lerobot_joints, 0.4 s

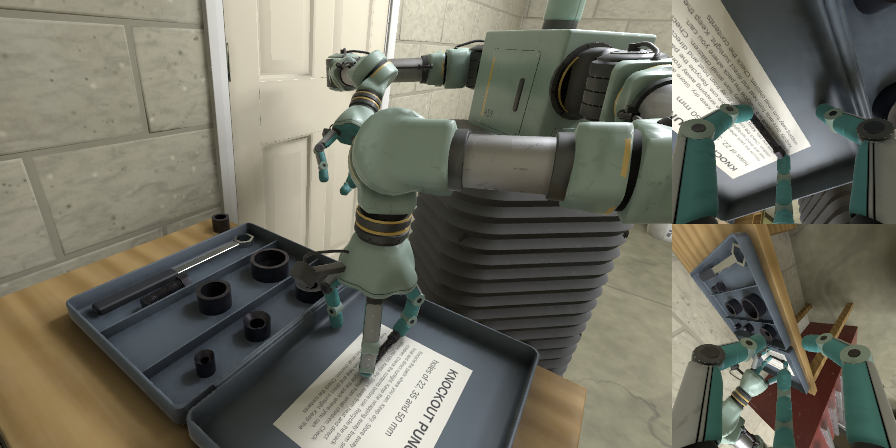R joints 84 19 -87 118 -143 73 85, 460 113 880, 33 58 -74, -94 11 -33, 47, tips 0 -32 146, 27 16 146, -27 16 146. L joints 83 66 -91 100 -125 100 -41, 465 408 779, 0 0 -100, 71 -70 0, 79, tips 0 49 147, 41 -24 146, -40 -24 146. Torso joints 248. Camera 574 751 1116, -15 -88 -45, -99 14 5
{"right_j1.pos": 84.4, "right_j2.pos": 18.5, "right_j3.pos": -86.6, "right_j4.pos": 118.4, "right_j5.pos": -143.1, "right_j6.pos": 73.2, "right_j7.pos": 85.4, "right_grip.pos": 33, "right_thumb_x.pos": 0.0, "right_thumb_y.pos": -32.0, "right_thumb_z.pos": 146.5, "right_index_x.pos": 27.2, "right_index_y.pos": 15.8, "right_index_z.pos": 146.2, "right_middle_x.pos": -27.2, "right_middle_y.pos": 15.8, "right_middle_z.pos": 146.2, "left_j1.pos": 83.0, "left_j2.pos": 65.8, "left_j3.pos": -90.7, "left_j4.pos": 100.0, "left_j5.pos": -125.4, "left_j6.pos": 100.3, "left_j7.pos": -41.1, "left_grip.pos": 56, "left_thumb_x.pos": 0.0, "left_thumb_y.pos": 48.6, "left_thumb_z.pos": 146.5, "left_index_x.pos": 40.8, "left_index_y.pos": -23.9, "left_index_z.pos": 146.4, "left_middle_x.pos": -40.4, "left_middle_y.pos": -23.7, "left_middle_z.pos": 146.1, "t1.pos": 248.3}

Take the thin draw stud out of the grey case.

{"right_j1.pos": 81.0, "right_j2.pos": 9.3, "right_j3.pos": -88.6, "right_j4.pos": 111.2, "right_j5.pos": -148.9, "right_j6.pos": 73.6, "right_j7.pos": 87.7, "right_grip.pos": 34, "right_thumb_x.pos": 0.0, "right_thumb_y.pos": -32.2, "right_thumb_z.pos": 146.5, "right_index_x.pos": 27.5, "right_index_y.pos": 16.0, "right_index_z.pos": 146.2, "right_middle_x.pos": -27.6, "right_middle_y.pos": 16.0, "right_middle_z.pos": 146.2, "left_j1.pos": 83.6, "left_j2.pos": 66.1, "left_j3.pos": -90.6, "left_j4.pos": 100.5, "left_j5.pos": -125.3, "left_j6.pos": 101.0, "left_j7.pos": -41.3, "left_grip.pos": 60, "left_thumb_x.pos": 0.0, "left_thumb_y.pos": 52.8, "left_thumb_z.pos": 146.5, "left_index_x.pos": 41.0, "left_index_y.pos": -27.9, "left_index_z.pos": 146.2, "left_middle_x.pos": -42.2, "left_middle_y.pos": -26.9, "left_middle_z.pos": 146.1, "t1.pos": 248.3}
